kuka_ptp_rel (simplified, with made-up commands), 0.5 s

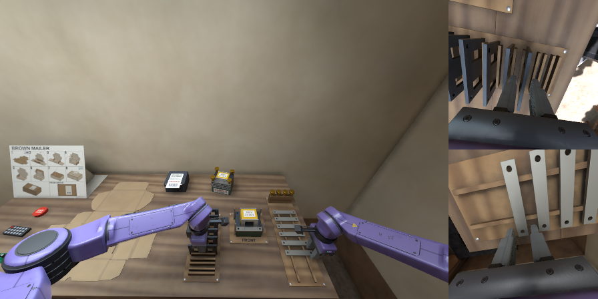R joints 38 91 114 117 56 76 -72, 365 -416 875, -1 0 -100, 99 -17 -1, 28. L joints 80 24 83 101 49 97 -52, 439 21 928, 0 0 -100, -99 17 0, 26. Torso joints 830. Base. Camera 138 -15 1565, 82 -13 -56, -16 -99 0

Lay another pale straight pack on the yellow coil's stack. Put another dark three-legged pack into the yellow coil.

R: PTP_REL {A1 0.01, A2 0.29, A3 -0.40, A4 -0.02, A5 0.26, A6 -1.02, A7 0.12}
R: GRIP(2.8)
L: PTP_REL {A1 -0.07, A2 -0.24, A3 0.05, A4 -0.33, A5 0.00, A6 0.21, A7 -0.21}
L: GRIP(3.6)
